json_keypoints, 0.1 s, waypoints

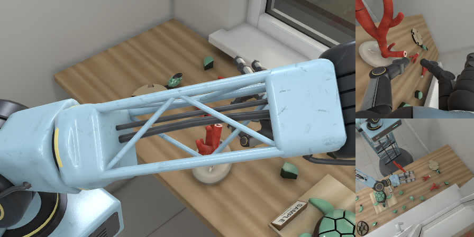R 611 -61 160, 8 86 -50, 61 35 71, 27, tips 0 -26 176, 30 124 157, 0 24 178, -30 125 157. Base. Camera -104 -457 945, 55 45 -71, 64 -77 1
{"arm": {"points": [600.9, -164.3, 219.2, 596.2, -68.8, 143.1, 625.0, -52.4, 176.2], "thumb": [0.0, -26.3, 176.3], "index": [30.3, 124.0, 157.4], "middle": [0.0, 23.9, 177.8], "ring": [-30.3, 124.9, 156.5]}, "base": [0.0, 0.0, 0.000]}

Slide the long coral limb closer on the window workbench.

{"arm": {"points": [653.5, -109.1, 237.3, 670.8, -35.5, 141.3, 698.0, -15.1, 173.1], "thumb": [0.0, -26.2, 176.4], "index": [30.3, 123.7, 157.7], "middle": [0.0, 23.4, 177.7], "ring": [-30.3, 124.0, 157.0]}, "base": [0.0, 0.0, 0.001]}
